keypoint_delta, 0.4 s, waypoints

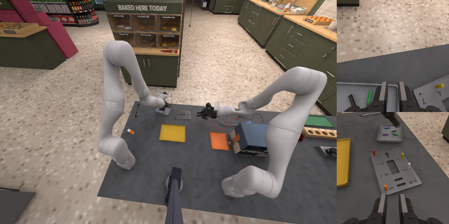R 259 733 561, -77 57 30, 36 -1 93, 16. L -4 744 667, 39 74 55, 90 -20 -38, 14. Camera 820, 0 78 62, 100 0 0

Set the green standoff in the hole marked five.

R500500500 L460551483510471526515457537
